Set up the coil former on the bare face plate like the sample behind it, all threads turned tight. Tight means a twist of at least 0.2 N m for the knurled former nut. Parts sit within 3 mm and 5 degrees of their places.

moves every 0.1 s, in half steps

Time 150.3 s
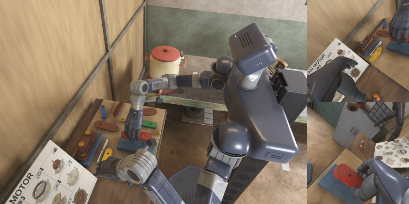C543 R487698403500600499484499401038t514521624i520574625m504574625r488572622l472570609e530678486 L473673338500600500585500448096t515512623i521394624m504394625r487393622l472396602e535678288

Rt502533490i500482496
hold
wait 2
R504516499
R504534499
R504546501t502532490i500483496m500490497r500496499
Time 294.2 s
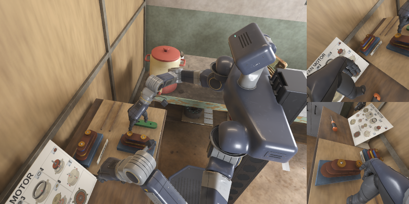C543 R488698417499600499426499433059t515496624i511596625m506544574r490540566l478539560e540676500 L473673337501600500586500448040t515481624i521426626m504426626r488425622l473424610e540670282

R520500469i505499501
R506502467i505503501
R492500471i503505500
R481500478i502509499
R474500489i500510498
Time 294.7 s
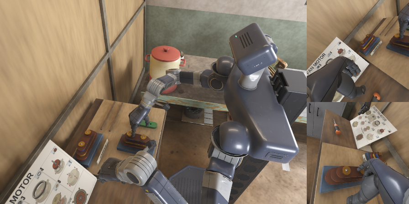C543 R489698410500600499427500431056t515496624i518591627m506544574r490540566l478539560e536676495 L473673336501600500586500448040t515481624i521426626m504426626r488425622l473424610e540670282

R472500502i500510498
R473498512i499508498
R479498521
R489498526i498500500
R503498526i497497500
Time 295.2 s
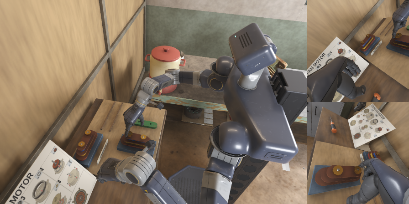C543 R482698413500600499427500432062t515496624i518604624m506544574r490540566l478539560e536676495 L473674336501600500586500448040t515481624i521426626m504426626r488425622l473424610e540670282

R513500524i497495501e517500518
R521500519i497493501
R528500512i498491502
R533500502i500490503
R531500490i502491503
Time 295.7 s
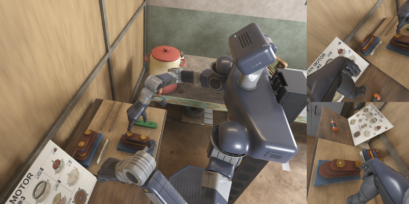C543 R487698417500600499426499432059t515497624i511598625m506544574r490540566l478539560e540677499 L473673336501600500586500448040t515481624i521426626m504426626r488425622l473424610e540670282

R523500479i503495502
R516500472i504497501
R504500469i504501500
R493500475i503504499
R483500480i502509499
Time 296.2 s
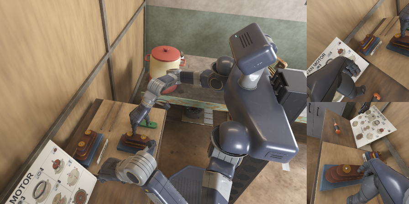C543 R490698411500600499427500432053t515496624i516586627m506544574r490540566l478539560e537676496 L473673336501600500586500448040t515481624i521426626m504426626r488425622l473424610e540670283

R476500489i501513498
R472500500i499514498
R471500510i499513497
R483498510
R497498506i497501499
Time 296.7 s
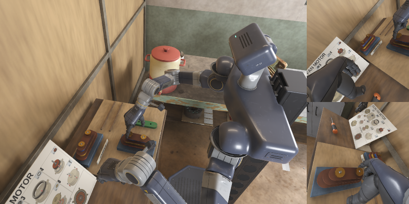C543 R483698410500600499427500431062t515496624i518602624m506544574r490540566l478539560e535676494 L473674336501600501586500448040t515481624i521426626m504426626r488425622l473424610e540670282

Ri497497500
Ri498495501
R502498502
R498498512i499495502
R497498523i499495502e510496515
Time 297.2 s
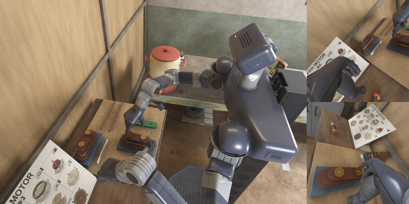C543 R483698411500600499427500432061t515497624i515601624m506544574r490540566l478539560e535676495 L473674336501600501586500448040t515481624i521426626m504426626r488425622l473424610e540670282

R504500528i499494502
R512500527i500493501
R523500519i501492501
R530500512i502492501
R531500502i503496501
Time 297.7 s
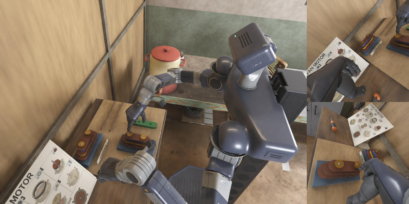C543 R486698417500600499427499432057t515497624i513594625m506544574r490540566l478539560e540676499 L473674336501600500586500448040t515481624i521426626m504426626r488425622l473424610e540670282

R527500490
R522500481i502501500
R513500476i501503500
R503500475i501504500
R493498477i501507499
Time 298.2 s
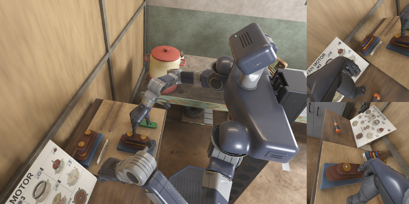C543 R490698412500600499427500432055t515496624i516588627m506544574r490540566l478539560e538677497 L473673336501600500586500448040t515481624i521426626m504426626r488425622l473424610e540670283

R483498480i500510498
R474498489i499512498
R470500502i498511498e490488497
R473498512i498509498
R481498523i497503499
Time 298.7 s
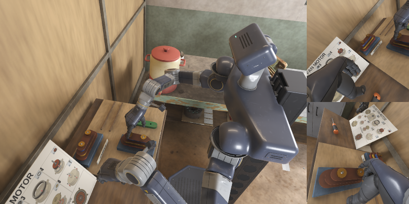C543 R484698410500600500427500431061t515496624i516602625m506544574r490540566l478539560e534675495 L473674336501600501586500448040t515481624i521426626m504426626r488425622l473424610e540670282

R492498527i498500499
R503498526i498497500
R511498525i499495501
R521500519i500494502
R526500513i501493502
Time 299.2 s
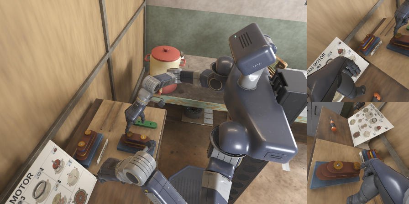C543 R484698416500600499427499432061t515497624i512602624m506544574r490540566l478539560e539676498 L473674336501600500586500448040t515481624i521426626m504426626r488425622l473424610e540670282

R530500500i503493502
R529500490i504494502
R523500479
R518500471i505500500
R506500469
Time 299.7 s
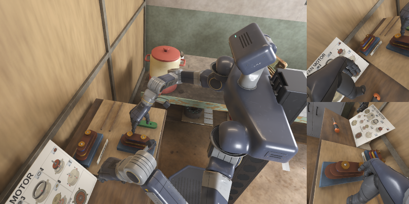C543 R490698414500600499427499432056t515497624i515591627m506544574r490540566l478539560e539677498 L473673337501600500586500448040t515481624i521426626m504426626r488425622l473424610e540670282

R492500473i502506499
R481500480i501508499
R475500491i500510499
R472498502i499510498e492488497
R473498512i497508498
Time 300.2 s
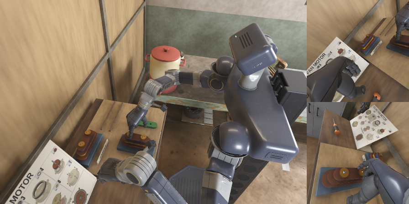C543 R486698409501600499427500431060t515496624i519598626m506544574r490540566l479539560e535676494 L473673336501600501586500448040t515481624i521426626m504426626r488425622l473424610e540670282

R481500521
R491500525i497500500
R503498526i498498500
R512498527i498495501
R521498519i499494501
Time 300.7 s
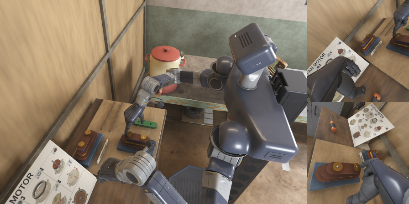C543 R483698416500600499427499432062t515497624i514603623m506544574r490540566l479539560e538676498 L473674336501600500586500448040t515481624i521426626m504426626r488425622l473424610e540670282

R528500510i500493502
R530500500i502493502
R529500490i503494502
R523500479i504496502
R516500472i505499501
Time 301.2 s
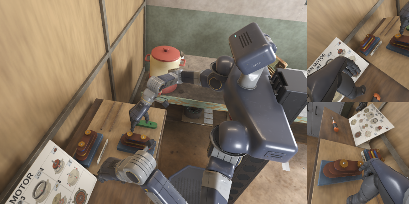C543 R489698416500600499426499432056t515497624i513592626m506544574r490540566l478539560e540678499 L473673337501600500586500448040t515481624i521426626m504426626r488425622l473424610e540670283

R506500469i504503500
R494500473i503506499
R483500478i502510499e480488488
R474500487i501512498
R472498500i500511498
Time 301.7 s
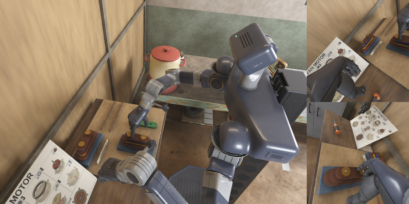C543 R488698410500600499427500431056t515496624i519591627m506544574r490540566l479539560e535676495 L473673336501600500586500448040t515481624i521426626m504426626r488425622l473424610e540670282

R473498510i499509497
R483498510
Ri498500499
R502498502i496497501
Ri497496501
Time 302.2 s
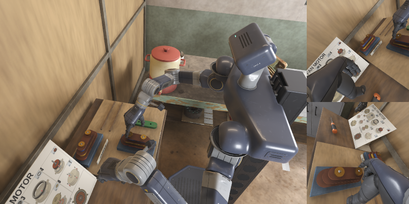C543 R483698411500600499427500432061t515497624i517602624m506544574r490540566l479539560e535675495 L473673336501600500586500448040t515481624i521426626m504426626r488425622l473424610e540670282

R502500502i498495501
R498500512i499495501
R497500523i499495501
R504498528i499494501
R512498527i500493502
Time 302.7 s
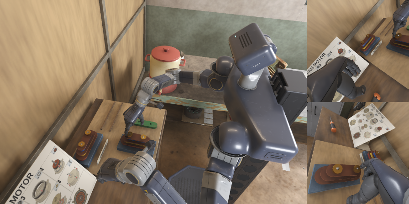C543 R482698413500600499427499432061t515497624i514601624m506544574r490540566l479539560e537676496 L473674336501600501586500448040t515481624i521426626m504426626r488425622l473424610e540670282

R521500521i500492502
R530500512i501492502
R530500500i502495501
R527498490i503498501
R522498481i503501500
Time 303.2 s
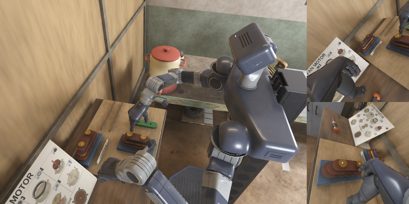C543 R488698417500600499426499432056t515497624i513592626m506544574r490540566l479539560e540678499 L473673336501600500586500448040t515481624i521426626m504426626r488425622l473424610e540670283

R515500476i503503500
R505500473i502505499
R495498474i501507499e480488485
R483500480i501511498
R474500487i500513498
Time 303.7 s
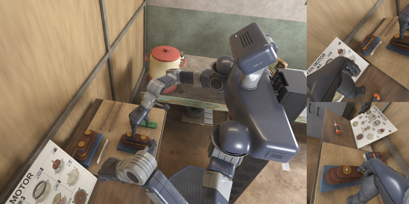C543 R489698410500600499427500431055t515496624i518589627m506544574r490540566l479539560e536676495 L473673336501600500586500448040t515481624i521426626m504426626r488425622l473424610e541670283

R470498500i499513497
R473498510i498510498
R485498510i498503499
R499498506i498498500
Ri498495501
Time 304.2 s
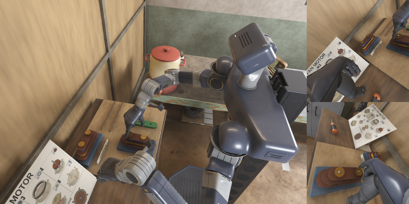C543 R483698411500600499427500432062t515496624i516602624m506544574r490540566l479539560e535675494 L473674336501600500586500448040t515481624i521426626m504426626r488425622l473424610e540670283

Ri499495501
R500500502i499495501
R497500510i500494501
R497498521
R501498526i500494501
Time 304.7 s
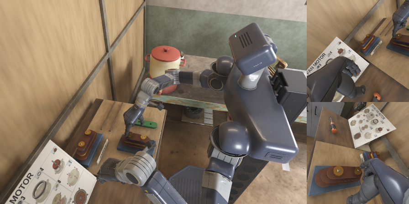C543 R482698412500600499427499432060t515497624i515600624m506544574r490540566l479539560e536676495 L473674336501600501586500448040t515481624i521426626m504426626r488425622l473424610e541670282

R510500527i500494502
R517500522i500493502
R524500515i501492502
R529500506i502492502
R530500498
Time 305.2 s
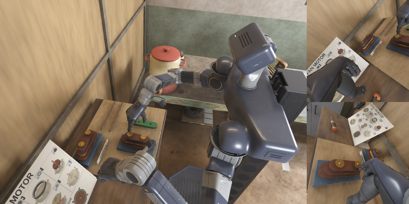C543 R486698417500600499426499432057t515497624i513594626m506544574r490540566l479539560e540677499 L473673336501600500586500448040t515481624i521426626m504426626r488425622l473424610e541670283

R527498488i503498501
R522500483i503500500e494494497
R513500478i503502499
R505498477i500505499
R495498478i499508499
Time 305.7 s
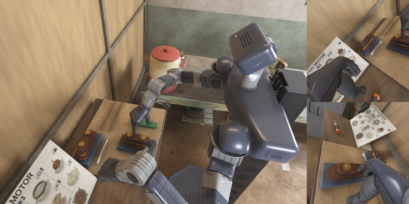C543 R490698412500600499427500432055t515496624i516590627m506544574r490540566l479539560e538677497 L473673336501600500586500448040t515481624i521426626m504426626r488425622l473424610e541670283

R487500481i499510498
R478500489i498511497
R473498495i498511497
R473498506i497511497
R475496511i496510498
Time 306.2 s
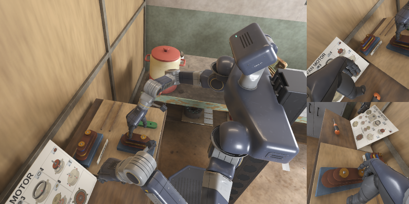C543 R486698409500600499428500431060t515496624i517599625m506544574r490540566l479539560e535676494 L473674336501600501586500448040t515481624i521426626m504426626r488425622l473424610e540670283

R478492513
R484484504i499498501
R489478495i501494501
R492476489i501494501
R490482483i501496501
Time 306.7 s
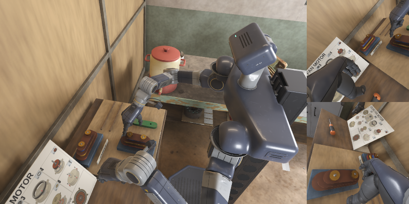C543 R480694409500600499427500432059t515497624i514598625m506544574r490540566l479539560e532673492 L473673336501600500586500448040t515481624i521426626m504426626r488425622l473424610e540670282

R487488481
R489494481
R492498485
R497498492e493492495
hold
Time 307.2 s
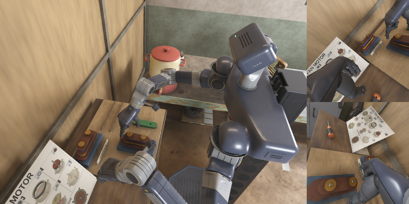C543 R477693405500600499427500432059t515497624i515597626m506544574r490540566l479539560e528670489 L473674336501600501586500448040t515481624i521426626m504426626r488425622l473424610e540670282

hold
hold
R502500502
Rt500499500i501502500m500500504
Rt500496500i504505500m499505523
Rt500493499i507507499m499528544
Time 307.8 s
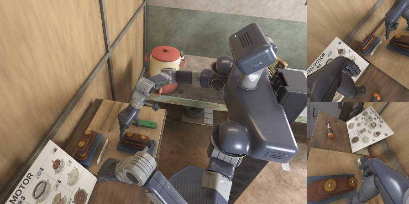C543 R477693405500600499427500432064t515494624i517601625m505545589r490540566l479539560e528670489 L473674336501600500586500448040t515481624i521426626m504426626r488425622l473424610e541670282

Rt500493499i507506499m500554545
Ri505504499m501552527
Rm501537507
Rm501516500
hold
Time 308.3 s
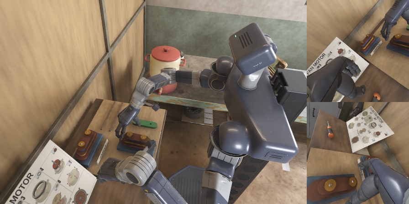C543 R477693405500600499427500432096t515488623i523606624m506605626r490540566l479539560e528670489 L473674336501600500586500448040t515481624i521426626m504426626r488425622l473424610e540670282

Rt500503501i500496501m500496499
R502498502500492500500t500511501i500488501m500489499
R502500502500482500500i500488501m500489500
R502500502500474500500t500512500i500488500m500487500
R502500502500468500500t500511500i500489500m500488500
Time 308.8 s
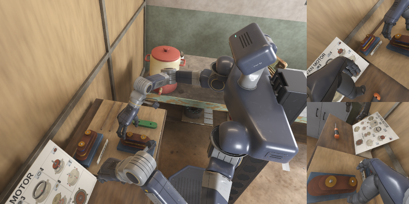C543 R477693405500600500438500421074t515502624i523591626m506591625r490540566l479539560e528670489 L473674336501600500586500448040t515481624i521426626m504426626r488425622l473424610e540670282

R502498500500464502500t500513500i500489500m500488500
R504498499500464502500t500513500i500489500m500488500
R504500501500466500500t500511500i500489500m500488500
R502500502500470500500t500510500i500489500m500490500
R502500502500476500500t500508500i500495500m500495500e493494493
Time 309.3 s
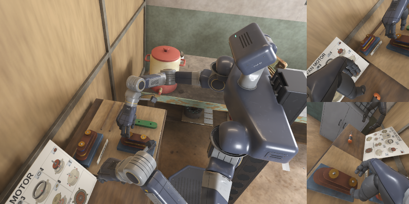C543 R477693404500600500466500406039t515519624i523573626m506573625r490540566l479539560e527671487 L473674336501600500586500448040t515481624i521426626m504426626r488425622l473424610e541670282

R502498502500484500500t500502500i500496500m500497500
R504498501500492500500i500499500m500499500
Rt501503499i500496499m500497499l500500499
Rt500502500i500499500m500499500l501500500
R502500502t500504500i500498500m500498500
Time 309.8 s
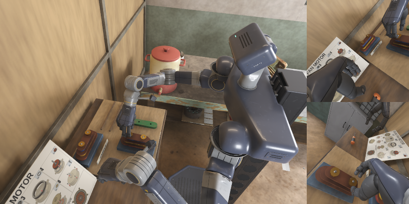C543 R478693405500600500472500404032t515523624i523570625m506570625r490540566l479539559e527670487 L473673336501600500586500448040t515481624i521426626m504426626r488425622l473424610e540670282

R502506502t500500501i500501500m500501500
R502512502m500501500
R502514502t500499500
R502514502
R502514502
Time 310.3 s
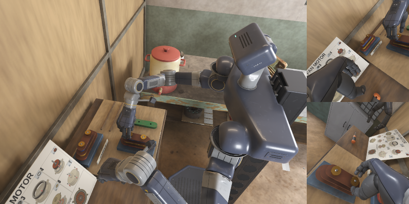C543 R478697404500600500471500404033t515523625i523570625m506571625r490540566l479539559e528672487 L473674336501600500586500448040t515481624i521426626m504426626r488425622l473424610e540670282

R502512502
R502508502
hold
R502500502
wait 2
Rt500505500i500497500m500496500
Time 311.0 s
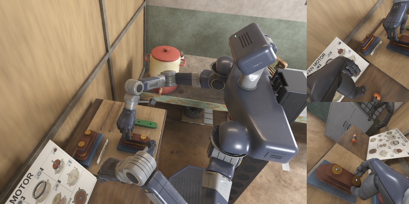C543 R478698405500600500471500404033t515523624i523570625m506571625r490540566l479539559e528673487 L473674336501600500586500448040t515481624i521426626m504426626r488425622l473424610e540670282

Rt500506500i500496500
Rm500496500
Rt500505500i500496500m500496500
Rt500500499i500496500m500496500
Ri500496500m500501500
Rt500505499i500499500m500498499
Rt501515497i499496499m500494498r500501498l500501498
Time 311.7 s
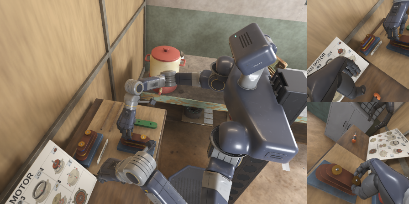C543 R478698404500600500471500404023t515527624i524565625m506566625r490540566l479539559e528673487 L473674336501600501586500448040t515481624i521426626m504426626r488425622l473424610e540670282

Rt502518495i499494498m500492497r500500497l500500497
Rt501514496i499495498m500494498
Rt501515496i499493498m500493498r500500497l501500497
Rm500493497r500500497
Rl501501498
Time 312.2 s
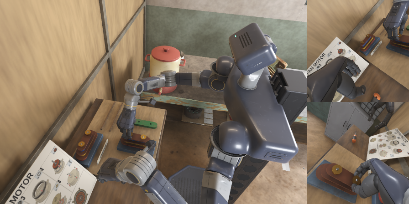C543 R478698405500600500471500404020t515530624i523565625m506566625r490540562l479539556e528673487 L473673336501600500586500448040t515481624i521426626m504426626r488425622l473424610e540670282

Rr500500497l500500498
hold
Rr500501497l500500498
R502498500500508500500
R502498500498516500500
R502500502498524500500r499501499l500501499e508500513
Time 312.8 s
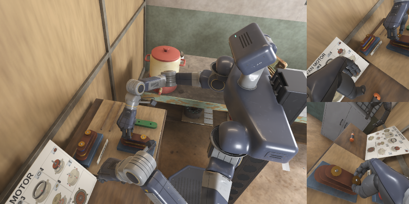C543 R478698405500600499463500407020t514529624i523564625m506565625r491541557l479540552e529674487 L473673336501600500586500448040t515481624i521426626m504426626r488425622l473424610e540670282

R502500502500532500500t502518494m499492497
R500500500500536500500t503515496m499493498r499501499
R500502500500536500500t505518495i499493498m500492498r500501499l500501499
R500502502500536502500t506520494i499492498m500491497
R500502502500536502500t506522492i499491497m500490496r500502499
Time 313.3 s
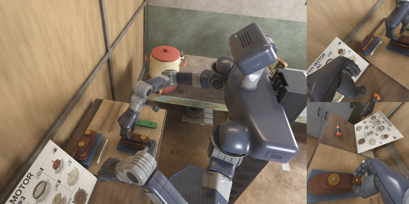C543 R478699404499600500435499424020t511530624i524564625m506565625r490542556l478542551e530674489 L473673336501600500586500448040t515481624i521426626m504426626r488425622l473424610e540670282

R500504502500536500500t508522492i498491497
R500504502500536500500
R500504502500534500500t511522493e493494493
R500504502500530500500t513523493
R500504502500528500500t515523492m499490496
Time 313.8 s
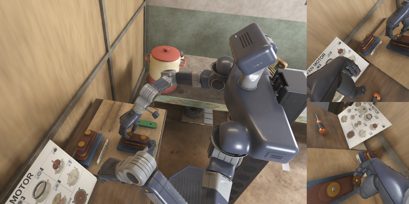C543 R478699404499600500417499444019t507530623i524563625m507565625r490543556l478542551e529673488 L473673336501600500586500448040t515481624i521426626m504426626r488425622l473424610e540670282

R502504502500526498500t517523492
R502504502502526498500
R502504502502528500500t520523492
R506504499500528500500i497490497m500494498
R506504497500526498500
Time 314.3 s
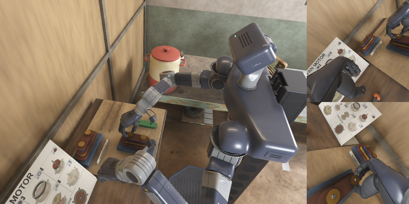C543 R477699405499600500405499469016t508531623i524565625m506560623r490543556l478542551e527673485 L473673337501600500586500448040t515481624i521426626m504426626r488425622l473424610e540670283

R505504495500522498500m500497499
R507504493500518498500t509521493i498491497m500496498
R507504493500510498500t509523493i498489497m500495498
hold
Rt510519494i499487497
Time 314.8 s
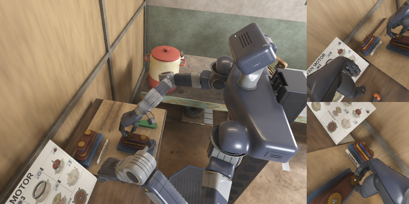C543 R477699406499600500402499479011t506535622i523564625m506558622r490543556l478542551e526673483 L473673337501600500586500448040t515481624i521426626m504426626r488425622l473424610e540670283

hold
Rt508513496i499490497
R509500491t503504499i499497499m500499500
R509498491t500499500i499502500m500502500
Rt500498500i499503500m500503500
R507496493t501497500i500503500m500504500
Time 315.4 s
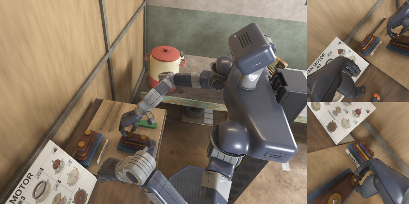C543 R477699405499600500402499480014t504534622i524566625m506559622r490543556l478542551e526673482 L473674336501600500586500448040t515481624i521426626m504426626r488425622l473424610e540670282

R507488493t502496500i500504500m500505500
R505480495t507484501i500511500m500515501r500498504l500499504e492482497
R504472499t510483501i500509500m501516501r500499503l500499503
R502472502t508488502i500505500m501512502r500498507l501498506
R502482502t504497501m500503501r500499504l500499503
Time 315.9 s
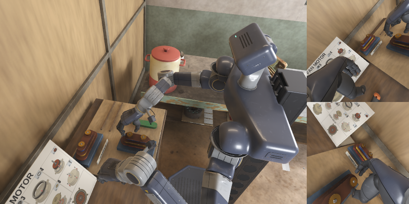C543 R478693404499600500402499479046t513516624i524577625m506577624r490542560l478540555e524669481 L473673336501600501586500448040t515481624i521426626m504426626r488425622l473424610e541670282

R503494504m500499501r500500504l500500503
Rr500500502l500500502
Rr500500502
Rr500500502
Rr500500502l501500501
Rr500499501
Rr500499501
Rt501504500i500496500m500496500
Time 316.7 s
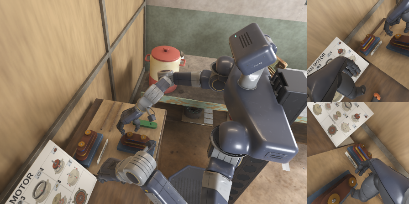C543 R478692405500600500402500479044t514517624i524576625m506576625r490540566l479539559e524669481 L473673336501600500586500448040t515481624i521426626m504426626r488425622l473424610e540670282

R502500502500492500500t501505500i500495500m500495500
R502500502500484500500m500495500
R502498502500478500500i500499500m500499500
R502498502500472500500t500509499i500496500m500496499r500500498l500500499
R502500502498468500500t500501500i500499500m500499500r499500500l500500501
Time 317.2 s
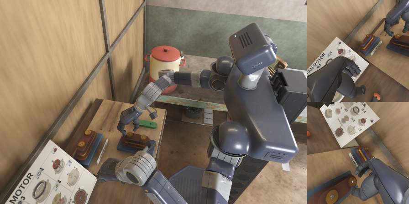C543 R478692404500600501407500463033t515523624i524571625m506571625r490540566l479540559e525670484 L473673336501600500586500448040t515481624i521426626m504426626r488425622l473424610e540670282

R502500502498466500500t500508499i500495500m500495499r500500498l500500499
R502500500500466500500t500497500i500501500m500501500r500500501l500500501e508498515
R502498502500468500500
R502498502500468500500t500495501m500503501
R502500502500466500500
